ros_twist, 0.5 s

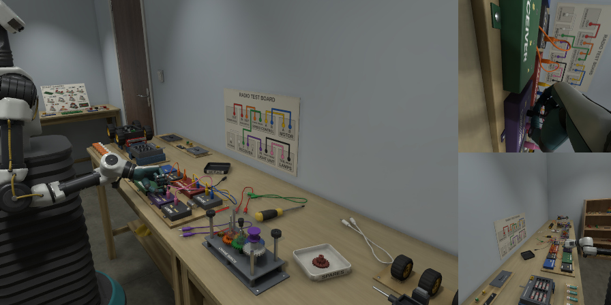R 410 -402 47, 29 -79 -55, 95 30 7, 0, tips 15 37 106, 18 57 109, 6 45 63, -10 43 56, -22 42 51. Base. Camera 26 -1403 533, 53 79 -31, 82 -57 -3

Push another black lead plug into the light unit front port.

twist: {linear: {x: -0.002, y: -0.001, z: -0.004}, angular: {x: 0.00, y: 0.00, z: 0.00}}
gripper: {position: 0.000}
thumb: {thumb_x: -0.003, thumb_y: -0.008, thumb_z: 0.010}
index: {index_x: -0.003, index_y: 0.008, index_z: 0.010}
middle: {middle_x: 0.000, middle_y: 0.000, middle_z: 0.000}
ring: {ring_x: 0.000, ring_y: 0.000, ring_z: 0.000}
little: {little_x: 0.000, little_y: 0.000, little_z: 0.000}
cmd_vel: {linear: {x: 0.000, y: 0.000}, angular: {z: 0.000}}
